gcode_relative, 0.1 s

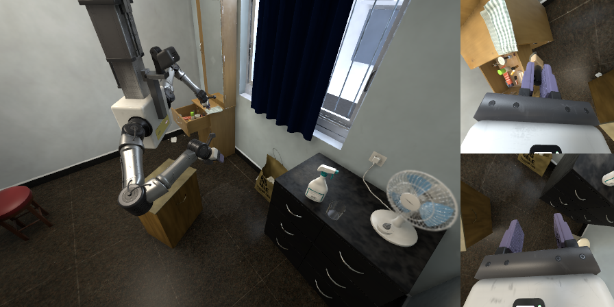R 465 -235 1109, 39 47 -79, 92 -21 33, 55. L 227 715 939, 19 46 -87, 12 -89 -45, 14. Base. Camera 618 -976 1790, -8 76 -65, 100 9 -1

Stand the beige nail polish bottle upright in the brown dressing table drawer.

T2 G91 G1 X0.0 Y0.0 Z0.0 A0.0 B0.0 C0.0 S0.3
M100 (base) -4.9 6.7 0.0
